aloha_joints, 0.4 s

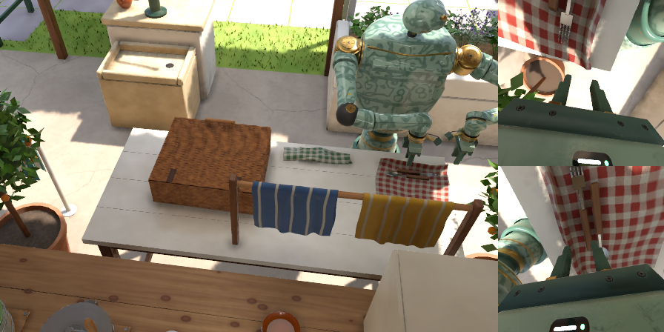R joints 79 2 -96 101 -140 104 158, 335 68 66, 0 2 -100, 100 -1 0, 36. L joints 61 71 -77 137 98 -98 7, 306 264 73, 0 -6 -100, -100 -1 0, 36. Torso joints 360. Base. Camera 1769 -405 1474, -67 -10 -73, -14 99 0
[1.060, 1.233, -1.350, 2.395, 1.717, -1.708, 0.118, 0.33, 1.385, 0.035, -1.670, 1.754, -2.450, 1.815, 2.753, 0.33, 0.360, 0.000, 0.000, 0.000]

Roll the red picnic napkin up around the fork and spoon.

[1.102, 0.967, -1.436, 2.374, 1.707, -1.878, 0.426, 0.33, 1.371, 0.129, -1.696, 1.925, -2.485, 1.832, 2.818, 0.33, 0.360, 0.000, 0.000, 0.000]
